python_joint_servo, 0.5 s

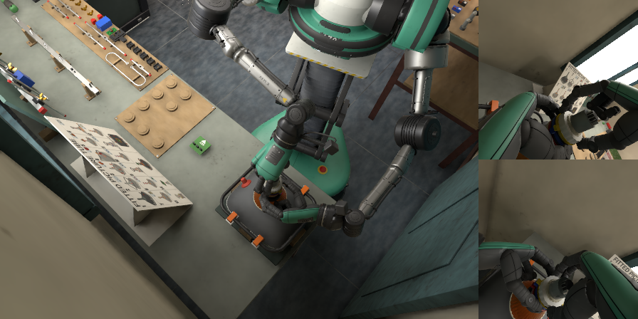R joints 111 16 -106 90 67 -78 92, 558 10 261, 0 -1 -100, 97 -24 0, 42, tips 9 16 124, 25 73 126, 6 73 125, -9 41 56, -23 42 51. L joints 52 23 -38 61 119 -68 12, 559 18 233, -53 -84 -9, -84 51 19, 45, tips 15 -17 124, 23 -77 125, 7 -77 125, -10 -43 56, -24 -42 51. Torso joints 268. Base. Camera 932 95 1152, -40 -19 -90, -42 91 0
right.servo_j([1.943, 0.277, -1.846, 1.572, 1.177, -1.366, 1.610])
right.gripper.move(0.042)
right.move_thumb(0.009, 0.016, 0.124)
right.move_index(0.025, 0.073, 0.126)
right.move_middle(0.006, 0.073, 0.125)
right.move_ring(-0.009, 0.041, 0.056)
right.move_little(-0.023, 0.042, 0.051)
left.servo_j([0.903, 0.406, -0.668, 1.063, 2.081, -1.188, 0.208])
left.gripper.move(0.045)
left.move_thumb(0.015, -0.017, 0.124)
left.move_index(0.023, -0.077, 0.125)
left.move_middle(0.007, -0.077, 0.125)
left.move_ring(-0.010, -0.043, 0.056)
left.move_little(-0.024, -0.042, 0.051)
torso.move(0.268)
base.move(0.000, 0.000, 0.000)

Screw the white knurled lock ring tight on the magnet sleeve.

right.servo_j([1.937, 0.300, -1.842, 1.586, 1.167, -1.317, 1.537])
right.gripper.move(0.022)
right.move_thumb(0.017, 0.045, 0.118)
right.move_index(0.023, 0.059, 0.122)
right.move_middle(0.006, 0.061, 0.122)
right.move_ring(-0.010, 0.043, 0.056)
right.move_little(-0.022, 0.042, 0.051)
left.servo_j([0.904, 0.408, -0.671, 1.061, 2.079, -1.188, 0.215])
left.gripper.move(0.052)
left.move_thumb(0.015, -0.013, 0.124)
left.move_index(0.023, -0.081, 0.126)
left.move_middle(0.007, -0.081, 0.125)
